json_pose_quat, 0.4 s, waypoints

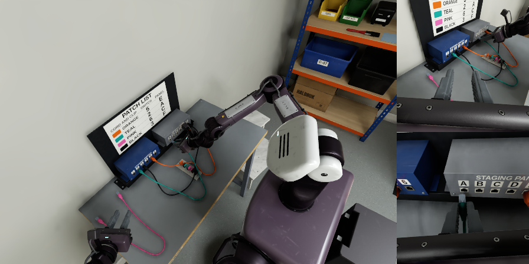R 626 -151 70, 80 10 -59, 13 -99 0, 13. L 479 266 232, 53 -75 -39, -82 -57 0, 30. Base. Camera 80 298 965, 43 -49 -76, -79 -60 -6
{"right": {"position": [0.626, -0.151, 0.070], "rotation": [0.029, -0.891, -0.057, -0.450], "gripper": 0.013}, "left": {"position": [0.479, 0.266, 0.232], "rotation": [0.254, 0.739, -0.386, 0.490], "gripper": 0.030}, "base": [0.000, 0.000, 0.000]}

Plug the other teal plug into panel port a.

{"right": {"position": [0.639, -0.152, 0.068], "rotation": [0.030, -0.892, -0.059, -0.447], "gripper": 0.000}, "left": {"rotation": [0.253, 0.739, -0.386, 0.490]}}
